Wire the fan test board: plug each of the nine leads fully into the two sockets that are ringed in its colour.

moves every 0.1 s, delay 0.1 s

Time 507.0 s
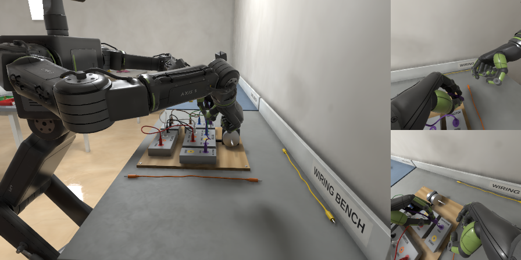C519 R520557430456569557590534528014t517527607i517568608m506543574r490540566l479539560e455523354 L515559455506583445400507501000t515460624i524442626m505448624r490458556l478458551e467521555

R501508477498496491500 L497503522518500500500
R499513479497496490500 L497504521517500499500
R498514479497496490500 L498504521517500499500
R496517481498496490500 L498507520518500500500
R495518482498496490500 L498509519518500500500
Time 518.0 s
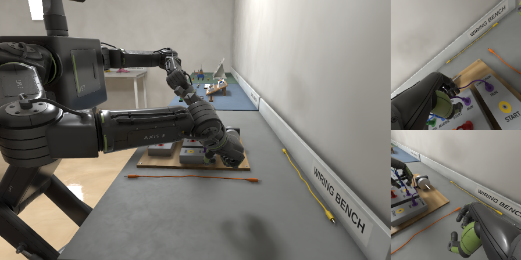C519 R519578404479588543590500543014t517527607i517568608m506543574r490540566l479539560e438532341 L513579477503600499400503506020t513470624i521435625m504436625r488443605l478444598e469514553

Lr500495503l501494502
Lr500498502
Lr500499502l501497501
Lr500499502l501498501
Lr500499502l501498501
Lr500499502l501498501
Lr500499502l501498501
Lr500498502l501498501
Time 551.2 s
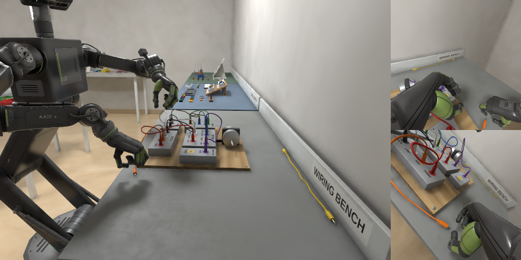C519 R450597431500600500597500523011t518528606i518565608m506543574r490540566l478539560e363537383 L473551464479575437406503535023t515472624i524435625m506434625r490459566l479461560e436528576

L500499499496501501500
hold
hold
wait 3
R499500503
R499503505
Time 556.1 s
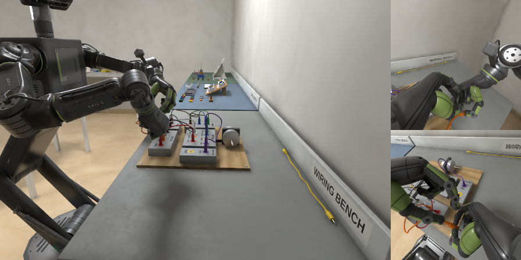C519 R465567443451565558585549517000t518535606i522555608m506545563r490542556l478542551e393540396 L472551446478571434407504536023t515472624i524435625m506434625r490459566l479461560e435530559

R509484505509504510500 L501507507e500502504
R506489504507503507500 L500505505e501499501
R502493502504502504500 L500502503
R500496501
R499498501
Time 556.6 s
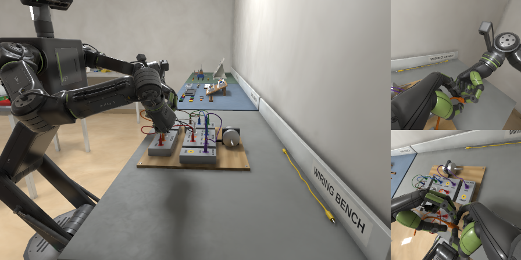C519 R469560445446549568579559519000t518535606i522555608m506545563r490542556l478542551e401539401 L473554448478571434407504536023t515472624i524435625m506434625r490459566l479461560e435531561

hold
hold
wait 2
Rt503509495i499490493r500501499
hold
L498499500501500499500
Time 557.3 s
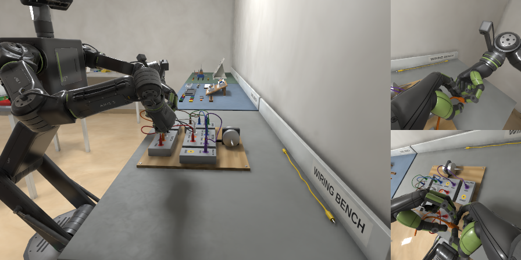C519 R469560444446549568579559519000t519534606i521555608m506545563r490542556l478542551e401539401 L473554448478571434407504536023t515472624i524435625m506434625r490459566l479461560e435531561

L496499499503499498500
L494499498505498496500
L493499497506498495500
L493499498506499496500
hold
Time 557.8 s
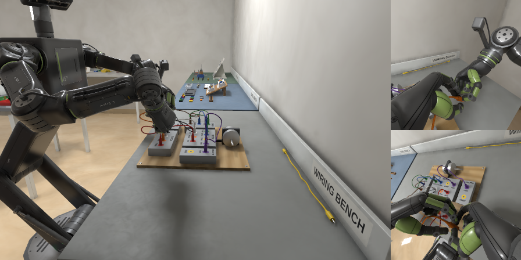C519 R469560444446549568579559519001t520534606i521555608m506545563r490543556l478542551e401539401 L471555447484577439406507534023t515472624i524435625m506434625r490459566l479461560e435530559

hold
hold
hold
Lt500498500i500501500m500502500
Lt500495500i500504500m500505500
hold
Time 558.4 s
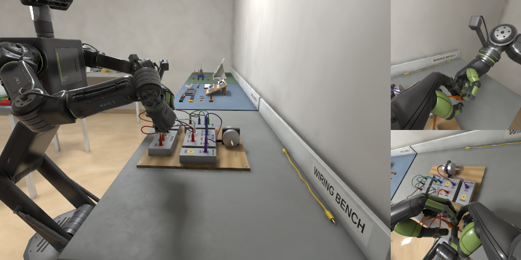C519 R469560445446549568579559519001t520534606i521555608m506545563r490543556l478542551e401539401 L471555447484579440406507534021t515471624i524435625m506435625r490459566l479461560e435529558

Lt500496500i500504500m500505500
Lt500496500i500504500m500505500
Lt500496500i500504500m500505500
Lt500496500i500504500m500506500
Lt500496500i500504500m500501500
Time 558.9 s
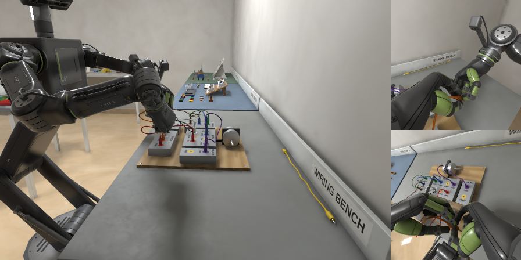C519 R469560444446549568579559519001t520534606i521555608m506545563r490543556l478542551e401539401 L471555447484579440406507534008t515464624i524442625m506442626r490459566l479461560e435529558

Lt500499500i500505500
Li499502500m500502499
Lt501492498i499503499m500506498l500499499
Lt501487496i498505498m500509497r500500497l501500497
Lt501487496
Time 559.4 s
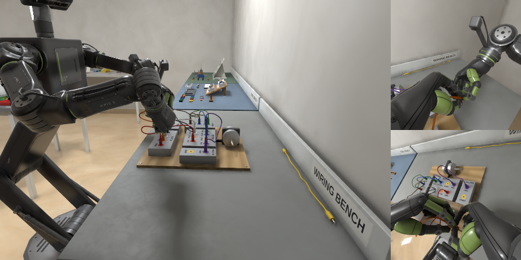C519 R469560444446549568579559519001t520534606i521555608m506545563r490543556l478542551e401539401 L471555447484579440406507534004t515463624i524444626m506443626r490459566l479461559e435529558

Lt501487496i499506498l501499497
Lr500500497l501500497
Lm499509496
Lr500500497l500500498
hold
Lr499500497l500500498
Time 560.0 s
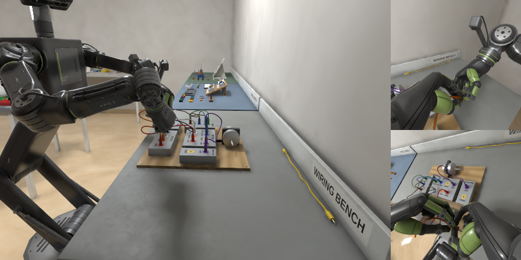C519 R469560444446549568579559519001t520534606i521555608m506545563r490543556l478542551e401539401 L471555447484579440406507534003t515462624i524445625m507444626r491459560l479461554e435529558

Rt502507497i500492495
Rt501502499i500497498 Lr500499497l500499498
Rt500499500i500501500
Rt500496501i500503500
Rt500494501i500505500
Rt499490500i499512500m500499505r500498504l501498502 Lt501487495r499499499l500499499
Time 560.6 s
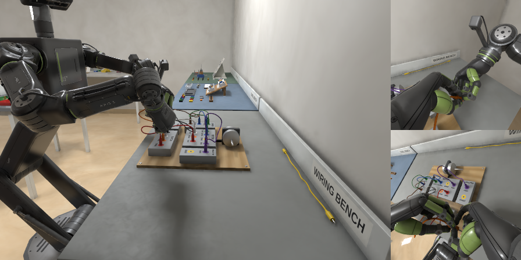C519 R469560444446549568579559519004t520532607i521557608m506545563r490543556l478542551e401539401 L471555447484579440406507534003t515462625i524445625m507444626r490459557l479460552e435529558

Rt498495500i498510500m500498507r500499503l501497503
Rt498498499i497506500m500499509r500498507l500499504
Rt499501500m500500506r500499504l500499503
R500498499i498500500m500501504
R501498497r500500502l500500502 L499498501
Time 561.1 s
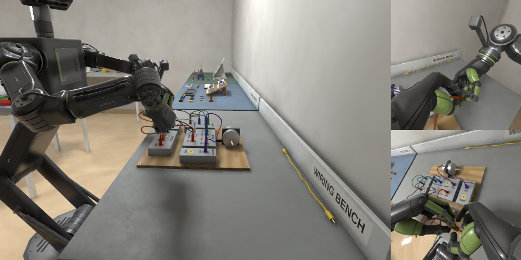C519 R469560444446549568579559519014t518526607i518567608m506543572r490540562l478539556e401539401 L471555447484579440406507534003t516462624i524445625m507444626r490458556l478459551e435529558

R502497495r500500502 L500498502501499499500
R503496493m500500501r500500502l501500502 L501496505502499499500
R504495492r500500502l501500502 L505492513504500498500
R504496491r500500502 L512487522507500497500
R503497490l500500502 L518484532511499497500
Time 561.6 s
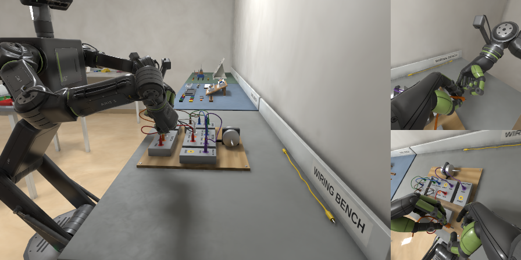C519 R471559440446549568579559519014t518526607i517567608m506544574r490540565l479539558e403537402 L473553451487582444406508534003t516462624i524445625m507444626r490458556l478459551e436527559

R501500489l500500501 L521483538514498496500
R496505489 L523487541515498495500e503475514
R491511490 L524492542515499495500e502476514
R486516494 L524498542515499495500e501483512
R482519498 L524505541515499495500
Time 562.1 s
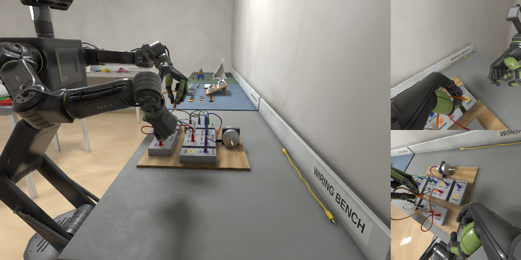C519 R470562434446549568579559519014t518526607i517567608m506544574r490540566l479539559e402536402 L486547472495594467406507533003t516462624i524445625m507444626r490458556l478459551e438515567

R479521501e481512490 L522515539515499495500
R479520502e480508490 L520523535515498495500
R480520503 L517533530515498495500
R482519503 L513538523514499495500
R487514502 L509539516512499496500
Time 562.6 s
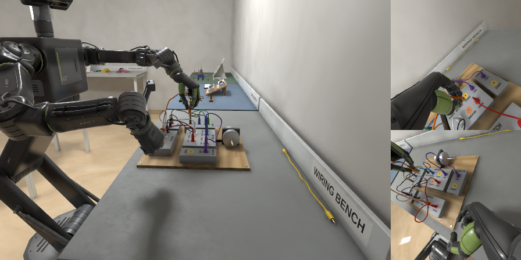C519 R459574434446549568579559519014t518526607i517567608m506544574r490540566l479539559e391542396 L498560492504600494406506532003t516462624i524445625m507444626r490458556l478459551e438513572

R491508501 L505535510509499497500
R495503501 L502530506505499498500
L500523503
L499516501
L498509501
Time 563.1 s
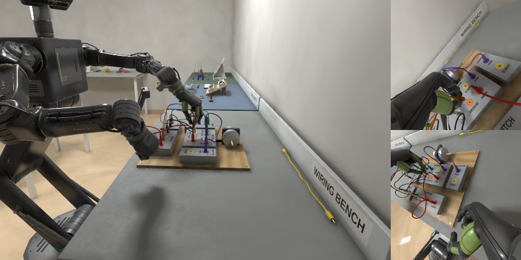C519 R456578435446549569579559519014t518526607i517567608m506544574r490540566l479539559e387544394 L501577496508599506405506532003t516462624i524445625m507444626r490458556l478459551e437521569

L499503501
hold
hold
R499499501
L499499501501500500500
L499500500502500500500
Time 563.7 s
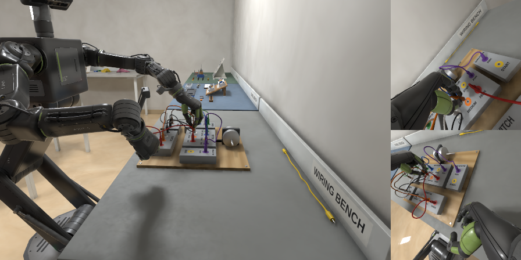C519 R456578435446549568579559519014t518526607i517567608m506544574r490540566l479539559e387544394 L500579496508599506405506532003t516462624i524445625m507444626r490458556l478459551e437522569

L499502500503500499500
L499504500506500499500
L498506500507500499500e501496485
L499506500506500499500e500499487
L499506500504500499500e499502491
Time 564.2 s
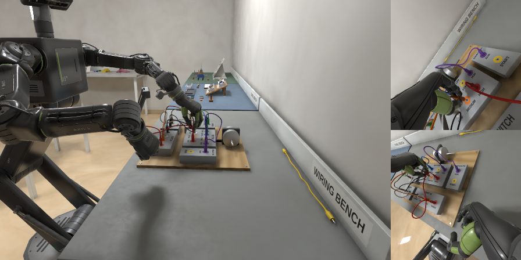C519 R456578435446549568579559519014t518526607i517567608m506544574r490540566l479539559e387544394 L501582496509598515405504532003t516462624i524445625m507444626r490458556l478459551e437522565

L499506501
L499504502
L499504502
L499504502t501486495i498506497m499509496r500499500
Lt501484495i498507498m499510496
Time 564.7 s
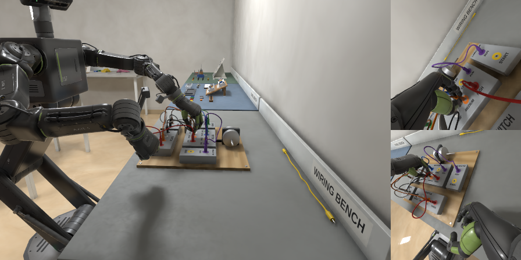C519 R456578435446549568579559519014t518526607i517567608m506544574r490540566l479539559e387544394 L501584496510598518405504532003t516462624i524445625m506444626r490458556l478459551e437523563

Lt501482494i498508497m499510495
Lt501481493m500511495
hold
Li498508497
L498501501
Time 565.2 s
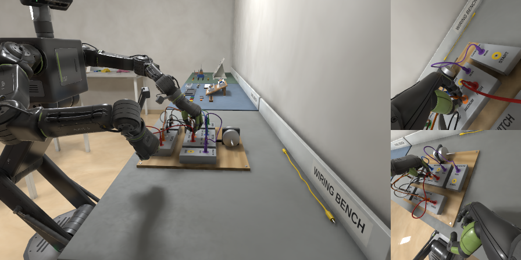C519 R456578435446549568579559519014t518526607i517567608m506544574r490540566l479539559e387544394 L501585496510598518405504532002t516462624i524445625m507444626r490457556l478459551e437523563

L498503501
L498505501500500501500
L497507501
L497509502501500501500
L497511502
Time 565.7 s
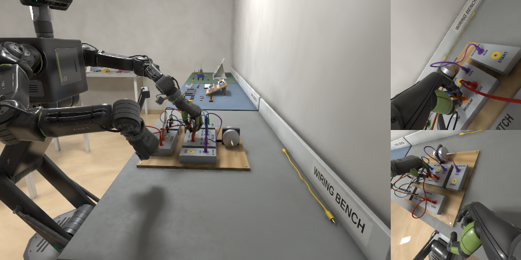C519 R456578435446549568579559519014t518526607i517567608m506544574r490540566l479539559e387544394 L500586496510598518405504532002t516462624i524445625m507445626r490457556l478459551e437523562

L497513502
L497513502500500502500
L496512503
L496513503
hold
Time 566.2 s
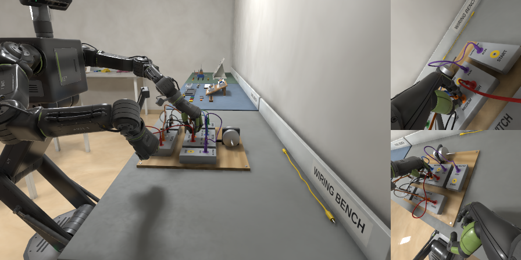C519 R456578435446549568579559519014t518526607i517567608m506544574r490540566l479539559e387544395 L501587496510598518405504532002t516462624i524446625m507445626r490457556l478459551e437524562

hold
R499499494 L496512503t501491497i499504499m499506498
R499499486 L496511502t501500500i500501500m500501500
R499499475 L497510502t500502500i500498500m500498500
R498498470 L497506502t500504500i500496500m501496500
R497497474 L497500501t499510500i500490500m500490500r500501502l500501501
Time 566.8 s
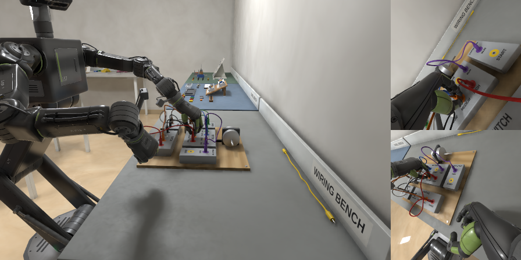C519 R456578428446549568579559519014t518526607i517567608m506544574r490540566l479539559e387543394 L500589496509598518405502532004t516463625i525444626m507443626r490457556l478459551e437525561

R496497482 L498497501i499489499m500489499r500503503l501502505
R497498492 L499495501t499506500i499492499m499492499r500502506l500501504
R498499498 L500494501i499498500m499499500r500501504l500501503
L500493501m499502500l500500502
L500491501r500500502
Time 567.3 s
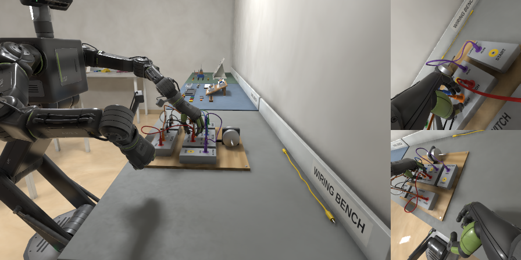C519 R455578419446549569579559519014t518526607i517567608m506544574r490540566l479539559e387542393 L500588496508598518405502532025t515472624i524433625m507432625r490460561l478460555e437525562

L498485501i500501500r500500502l501500502
L496477501t500499500r500500502
L494468502r500500502l500500502e503481503
L493461503r500500502l500500502
L493457504r500500502
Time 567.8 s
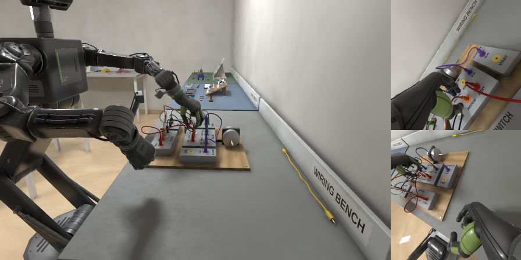C519 R456578419446549568579559519014t518526607i517567608m506544574r490540566l479539559e387542393 L499578496508598518405502532023t515472624i524434625m506434625r490460564l478461558e437519564

L492456504
L492456504l501500501
L494459503
L500467501e499481496
L505476499500500499500
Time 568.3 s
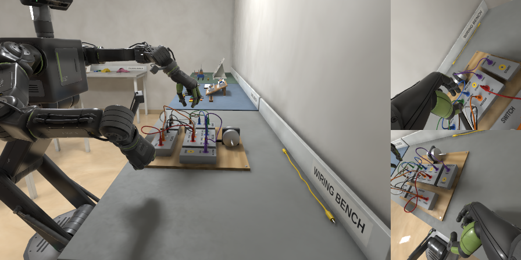C519 R455578419446549568579559519014t518526607i517567608m506544574r490540566l479539559e387541393 L496555497508598518405502532022t515471624i524434625m506434625r490460566l479461560e438508568

L509488497
L510497497500500499500
L506501499
hold
hold
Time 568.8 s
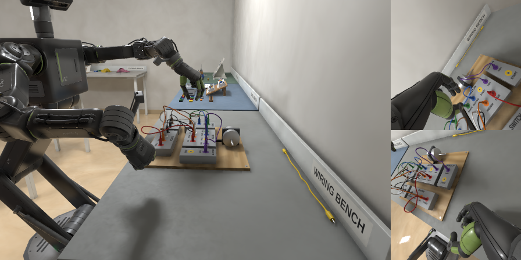C519 R456578419446549568579559519014t518526607i517567608m506544574r490540566l479539559e387542393 L500550496509598518405503532022t515471624i524434625m506434625r490460566l479461560e438504564

hold
hold
hold
B504498500
B512495500
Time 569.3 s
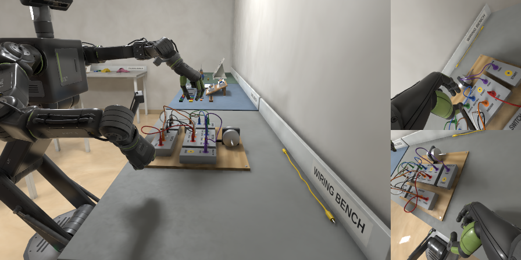C519 R456578419446549568579559519014t518526607i517567608m506544574r490540566l479539559e387542393 L500550496510598518405503532022t515471624i524434625m506434625r490460566l479461560e438504564

B521491500
B528488500
B535485499
B542483499
B547481500
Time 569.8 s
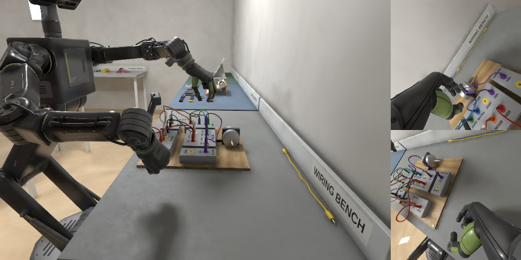C519 R467578414446549568579559519014t518526607i517567608m506544574r490540566l479539559e399542388 L512550490510598518405503532022t515471624i524434625m506434625r490460566l479461560e449505558

B550479500
B552478500
B553477499
B553477499
B552478499
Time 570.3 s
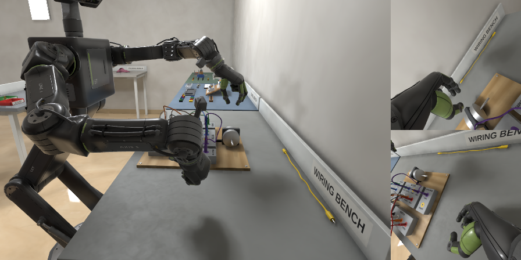C519 R497578398447549569579559519014t518526607i517567608m506544574r490540566l479539559e426542374 L542550475510598518405503532022t515471624i524434625m506434625r490460566l479461560e476504545

B549480500
B545481500
B540483500
B533486500
B526489500
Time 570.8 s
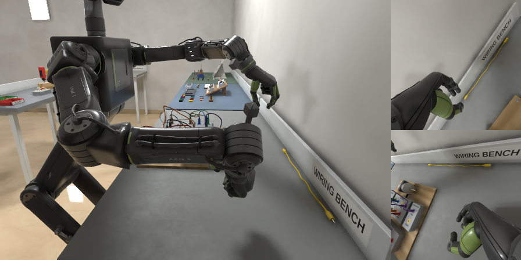C519 R521578386447549569579559519014t518526607i517567608m506544574r490540566l479539559e450542361 L566550462510598518405503532022t515471624i524434625m506434625r490460566l479461560e501504532

B518492499
B510496499
hold
hold
hold
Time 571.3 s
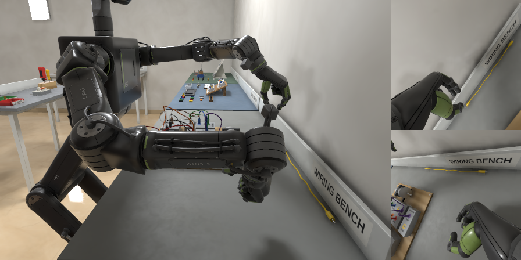C519 R527578383447549569579559519014t518526607i517567608m506544574r490540566l479539559e458542357 L572549459510598518406503533022t515471624i524434625m506434625r490460566l479461560e510504528

hold
hold
hold
hold
hold
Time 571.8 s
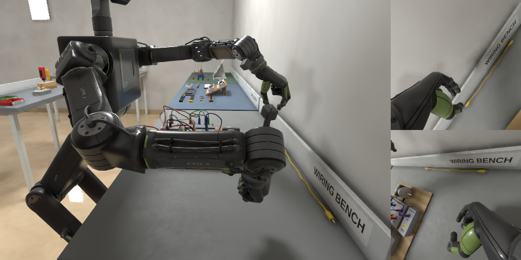C519 R527578383447549569579559519014t518526607i517567608m506544574r490540566l479539559e459542357 L572550459510598518406503533022t515471624i524434625m506434625r490460566l479461560e510504528

hold
Rt510505502i499508505m500500505r500500501 L499499501
Rt532521501i500529510m498508528r499499513l500499503
Rt545540491i503555502m497548550r496522546l497506527
Rt538554477i506563485m497593533r491573549l489537544
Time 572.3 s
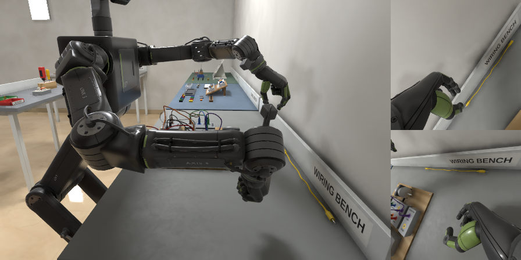C519 R527578383447549569579559519014t539537610i516586617m506546593r490539574l479538562e458542357 L572550459510598518406503533022t515471624i524434625m506434625r490460566l479461560e510505528

Rt513557466i508545480m498595502r493603515l477571528
Rt493542473i507518488m502560481r496583485l482572503
Rt490523483i505504496m502517490l494544488
Rt493507497i503497503m502498501r500508492l500511493
Rt494494509i502491509m501460518r501484512l501497502
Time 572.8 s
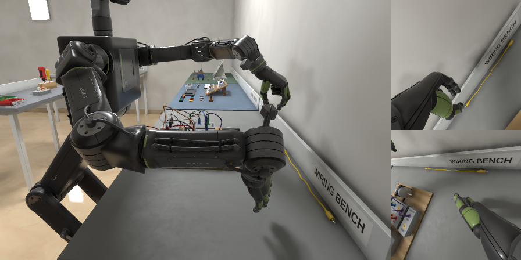C519 R527578383447549569579559519025t561602573i526640600m504646610r483643599l459615593e458542357 L572550459510598518406503533022t515471624i524434625m506434625r490460566l479461560e510505528

Rt489485517i502478517m501410500r504429520l507462512
Rt479480518i502474518m501404456r507398485l516428491
Rt475485512m500438439r506417449l517431462
Rm500483455r503464442l517464454
Rt488495499i500496502r501496468l507494471
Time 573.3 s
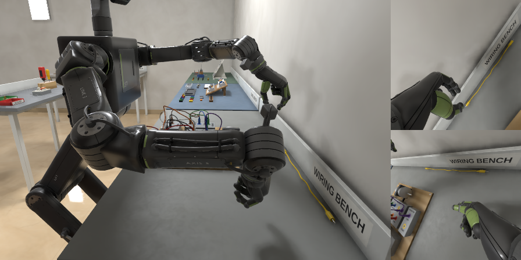C519 R527578383447549569579559519000t543585596i529613620m505540573r490537578l477538575e458542357 L572550459510598518406503533022t515471624i524434625m506434625r490460566l479461560e510505528

Rt491494499m500501495
Rt497494496l500500497
Rt499490499i500499500r500500499l500500498 Lt500504501i500495502m500503498
Rt499496499l500500498 Lt500515502i498483503m499515488
Rt500497500l500500498 Lt500529501i497470501m499523469
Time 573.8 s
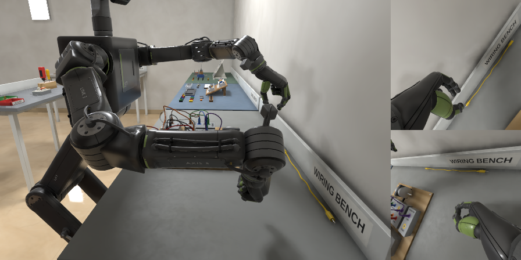C519 R527578383447549569579559519000t533580595i529610622m505541564r490537559l478537557e458542357 L572550459510598518406503533025t515473625i524431627m506436624r490460566l479461560e510505528

Lt500534498i494468497m500518457
Lt500527496i494477495m501507464
Rl500501499 Li495489496
hold
Lm500500498
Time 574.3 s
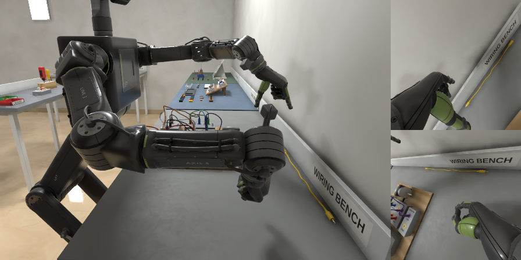C519 R527578383447549569579559519000t533578595i529610621m505541564r490537559l478537555e458542357 L572550459510598518406503533070t515511623i516397625m506457576r490460566l479461560e510505528

hold
hold
R503498508498499498500 L499500506t500489502i499506501
R507497517496498496500 L499501511499500500500t500483500i499512500
R513496529493497493500 L499503519498500501500t501483497
R519494539490496490500 L500504526498501501500t500487491i500505498
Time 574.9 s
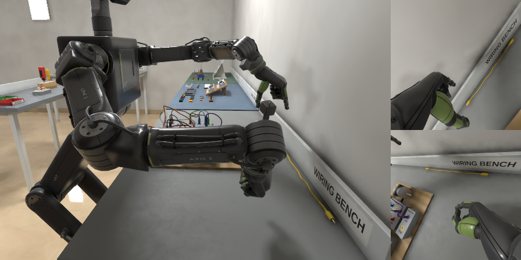C519 R529578387447554566581556518000t533578595i529610621m505541564r490537559l478538554e459542358 L572550462510598517406503533052t515500624i515408627m506457575r490460566l479461560e510505530

R522493545489495488500 L500506530498501501500t501488484i500507488
R522492547488495487500 L500506531498500501500t501489486i501511482
R522491548488495487500 L500506530498500502500t501488491i501510484
R521491548488495487500 L500506529497501502500t501490497i502509492e495503526
R521492548489495487500e524498519 L500507530t501490499i501510498
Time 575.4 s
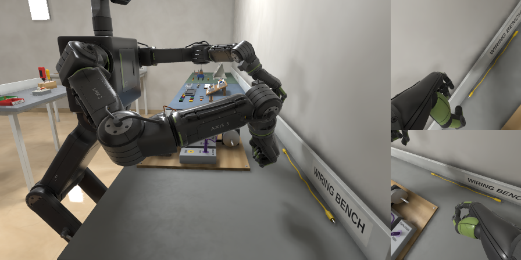C519 R542575411457577546590540516000t533578595i529610621m505541564r490537559l478538554e467543364 L573554477507599513406502533026t516480607i516423608m506457575r490460566l479461560e509508545

R521492548489495487500 L500506531498500501500t500497500i500504500
R522491547488495487500 L500505531497500501500t499501499i500501499m500500499r500500499l500500499
R522494548488495487500 L500507531497501502500t500503500i501504500r500501500l500501500
R522494548488495487500 L500506531t501499500
R522495547488495487500 L500506530498500501500t501497501r500500501
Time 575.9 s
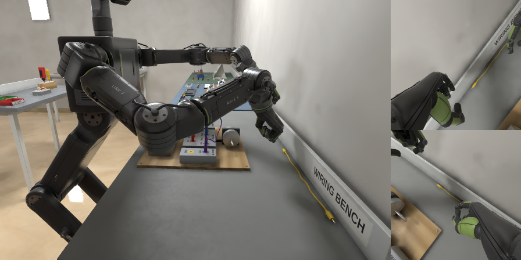C519 R555572436474594524596522519000t533578595i529610621m505541564r490537559l478538554e481542377 L573558493505600509406501534018t517476606i517431607m506457574r490460566l479461559e505511560

R523498546488495487500 L500506530498500501500t501496500i500502500m500500501l500499500
R523502545488495487500 L500506530498501501500t500499499i500502499r500499500l500499500
R524506543489496487500 L500506530498501501500t500496498i501505498m500500498r500500498l500499498
R524511539489496487500 L500506530497500502500t500501500i500501500m500499500r500500499l501500500
R521516529491496490500 L501506529t500497499i500504499m500500498r500500499l501500499
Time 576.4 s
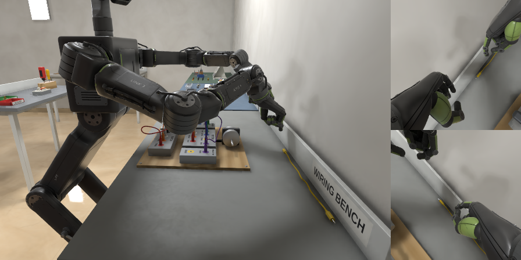C519 R570574460496600501597503525000t533578595i529610621m505541564r490537559l478538554e494539397 L574562510503600505406501535010t517472605i518436606m506457573r490460565l478461559e499514572

R517518519494497493500 L500507529498500501500t500500501i499498502m500500501r500500501l500500501e490501515
R512519508497499496500e502502517 L500506527498501501500m500500501e490501514
R508519501499500498500 L500504525498501501500
R507517498 L500502518i500499500
R506519498 L499503512499500501500
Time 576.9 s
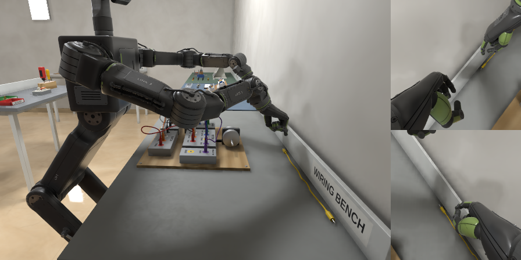C519 R578584468506600492596497528000t533578595i529610621m505541564r490537559l478538554e497540410 L575566525500600500407500536011t517471606i517435608m506457574r490460566l478461559e492516581

R506516498
R505515498
R504511498
R502507499
hold
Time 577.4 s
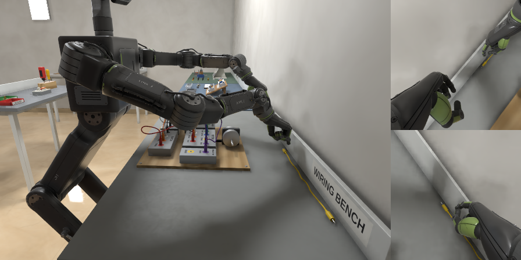C519 R582592467505600492596497528000t533578595i529610621m505541564r490537559l478538554e496542414 L575567527500600500407500536011t517471606i518435608m506457574r490460566l478461559e491516582

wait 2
L499499500
R499499498
R499499497
hold
R498498499
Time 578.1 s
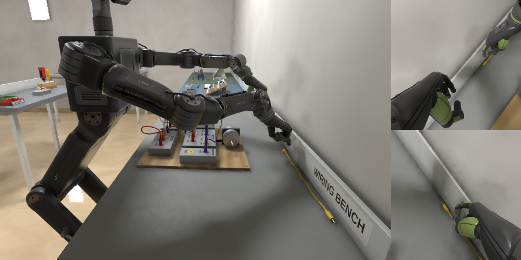C519 R582593467506600492596497528000t533578595i529610621m505541564r490537559l478538554e496543414 L575567527500600500407500536011t517471606i518435608m506457574r490460566l478461559e491516582

hold
hold
R499501499
R500504499
R501507500
R502510500
